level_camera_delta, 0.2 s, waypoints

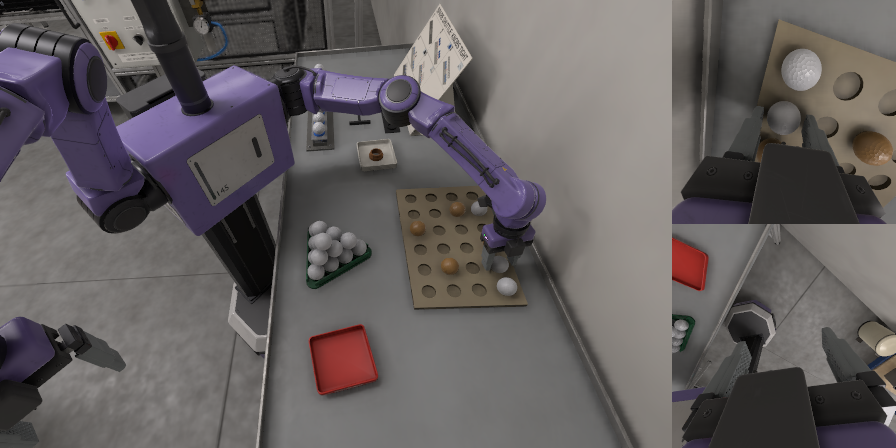R -339 399 66, 0 100 0, -67 0 -75, 94. L 355 706 401, 12 99 -10, -98 11 -13, 52. Base. Camera 1623, -5 80 60, 100 7 0

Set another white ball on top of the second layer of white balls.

R499500500 L501506500500500500500 B500500500
